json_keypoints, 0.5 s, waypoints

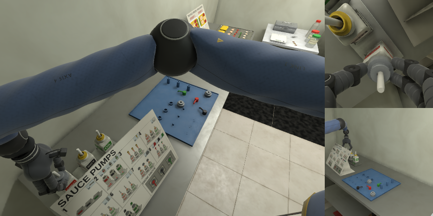R 904 189 136, 0 -1 -100, -75 66 -1, 38, tips 0 -30 177, 15 30 178, -15 31 178. Base. Camera 479 161 729, 35 -58 -74, -85 -52 1
{"arm": {"points": [903.4, 189.6, 256.0, 925.5, 169.6, 136.2, 881.9, 208.2, 135.9], "thumb": [0.0, -30.4, 176.5], "index": [15.2, 29.9, 178.2], "middle": [-15.2, 30.6, 178.2]}, "base": [0.0, 0.0, 0.000]}

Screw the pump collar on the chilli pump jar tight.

{"arm": {"points": [900.8, 189.0, 258.1, 897.7, 166.6, 138.3, 905.1, 209.3, 138.0], "thumb": [0.0, -19.8, 173.6], "index": [15.2, 21.5, 176.0], "middle": [-15.2, 18.3, 174.5]}, "base": [-0.1, 0.0, 0.000]}
